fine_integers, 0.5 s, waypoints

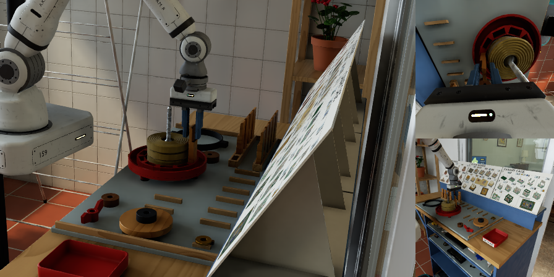R 512 134 137, 1 0 -100, -99 -15 -1, 22. Base. Camera 1111 -1098 604, -39 86 -33, 90 43 6
51183,13437,13692,-23763,20457,-89,2204,0,0,0

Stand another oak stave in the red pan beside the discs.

51117,13460,16349,-23764,20459,-68,2204,11,1,0
